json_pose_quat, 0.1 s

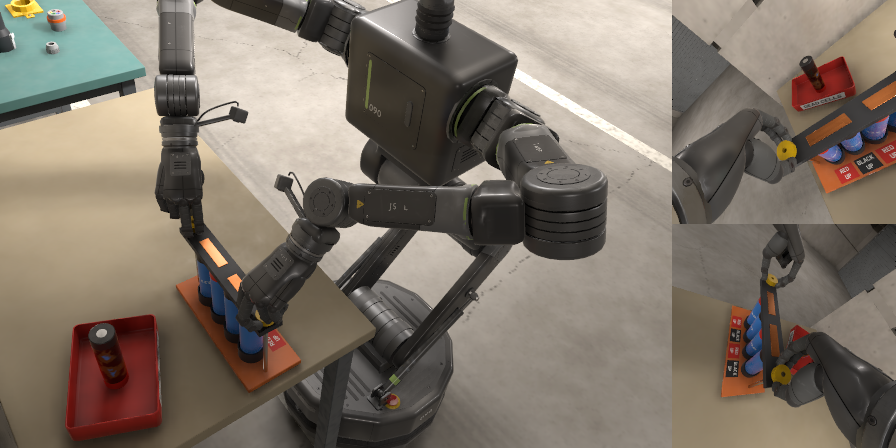R 483 -61 177, 0 0 -100, 51 86 0, 23, tips 15 28 124, 24 65 125, 6 67 125, -10 42 56, -22 42 51. L 491 182 176, 0 0 -100, -100 2 0, 22, tips 16 -29 124, 24 -65 125, 6 -67 125, -10 -42 56, -22 -42 51. Base. Camera 805 651 925, -49 -52 -69, -78 62 9
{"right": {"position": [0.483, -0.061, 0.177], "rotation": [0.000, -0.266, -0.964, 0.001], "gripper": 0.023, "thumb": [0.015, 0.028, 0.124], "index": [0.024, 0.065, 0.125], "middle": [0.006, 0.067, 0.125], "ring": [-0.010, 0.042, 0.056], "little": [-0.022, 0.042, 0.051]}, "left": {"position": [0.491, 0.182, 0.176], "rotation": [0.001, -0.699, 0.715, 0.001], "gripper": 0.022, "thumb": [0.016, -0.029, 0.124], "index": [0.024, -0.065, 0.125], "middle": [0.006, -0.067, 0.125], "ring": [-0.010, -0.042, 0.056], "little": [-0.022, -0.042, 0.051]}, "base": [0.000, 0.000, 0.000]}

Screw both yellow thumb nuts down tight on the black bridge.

{"right": {"position": [0.484, -0.062, 0.176], "rotation": [0.001, -0.391, -0.920, 0.001], "gripper": 0.008, "thumb": [0.017, 0.048, 0.118], "index": [0.022, 0.057, 0.123], "middle": [0.006, 0.056, 0.121]}, "left": {"position": [0.493, 0.183, 0.177], "rotation": [0.000, -0.600, 0.800, 0.001], "gripper": 0.008, "thumb": [0.016, -0.046, 0.118], "index": [0.023, -0.059, 0.123], "middle": [0.006, -0.059, 0.122], "ring": [-0.010, -0.043, 0.056], "little": [-0.021, -0.042, 0.051]}}
